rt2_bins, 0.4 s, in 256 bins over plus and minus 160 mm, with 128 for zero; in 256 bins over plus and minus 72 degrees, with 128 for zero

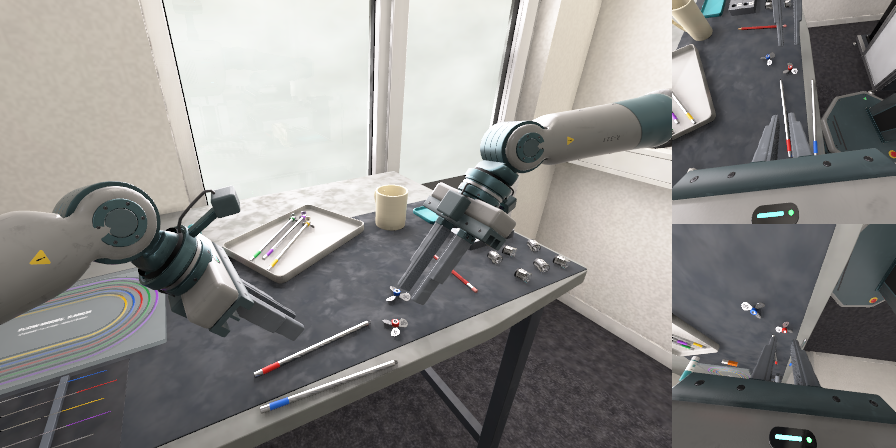R 482 -171 70, 11 59 -80, -98 19 0, 26. L 531 25 72, -4 -61 -79, -100 7 0, 18. Camera 197 164 409, 74 -49 -46, -57 -82 -3

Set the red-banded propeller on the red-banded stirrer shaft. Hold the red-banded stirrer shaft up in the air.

0 130 136 121 128 128 128 203 127 117 118 128 128 128 220
